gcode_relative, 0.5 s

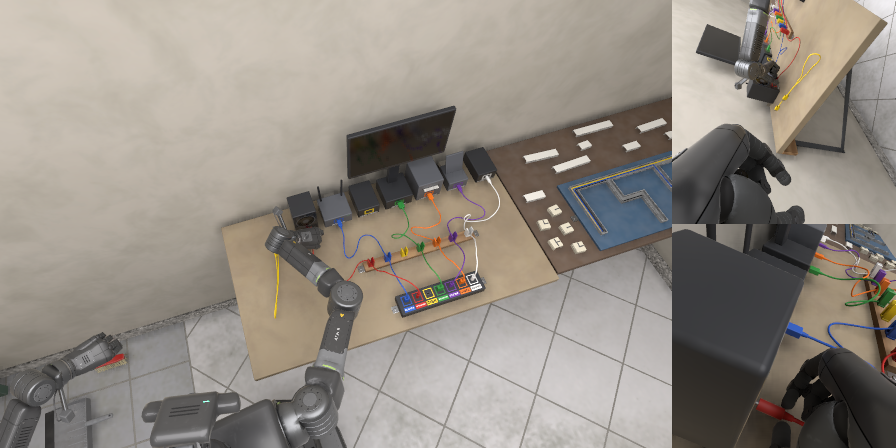R 620 -421 18, 29 -5 -96, -16 -99 0, 6, tips 17 32 106, 18 60 108, 7 45 63, -10 43 57, -22 42 51. L 430 243 225, 49 -5 -87, -5 99 -9, 11, tips 15 -28 124, 15 -65 125, 6 -43 74, -10 -40 66, -21 -39 60. Base. Camera -109 -259 1461, 45 -17 -88, -41 -91 -4

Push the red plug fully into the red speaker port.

T1 G91 G1 X-2.2 Y1.2 Z-0.8 A-0.2 B-2.0 C-0.5 S9.7
T1 M100 (thumb) 1.0 2.0 -0.1
T1 M100 (index) 0.3 -0.4 0.0
T1 M100 (middle) -1.0 -0.2 8.9
T1 M100 (ring) 0.7 -1.8 6.6
T1 M100 (little) 0.3 -1.1 5.9
T2 G91 G1 X0.1 Y-0.2 Z0.0 A0.0 B0.0 C0.0 S11.1
